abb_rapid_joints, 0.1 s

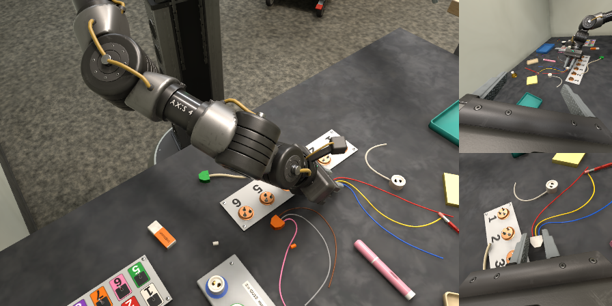R joints 64 4 -72 48 -58 9 -149, 606 64 22, -2 71 -71, 100 3 0, 28. L joints -18 57 44 121 -57 13 -138, 457 439 275, 75 -59 -29, -65 -63 -43, 110. Torso joints 727. Base. Camera 903 -281 625, -58 24 -78, 41 91 -3
T_ROB_R: MoveAbsJ [63.7,4.4,-72.0,47.8,-57.8,8.9,-149.3], vmax, fine, tool0;
T_ROB_R: g_MoveTo 27.9;
T_ROB_L: MoveAbsJ [-17.7,56.6,43.6,121.1,-57.2,13.3,-138.3], vmax, fine, tool0;
T_ROB_L: g_MoveTo 110.0;
Set_torso [727.2];
Set_base [0.0,0.0,0.0];

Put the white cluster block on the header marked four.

T_ROB_R: MoveAbsJ [63.6,4.1,-72.3,46.9,-57.5,9.3,-149.8], vmax, fine, tool0;
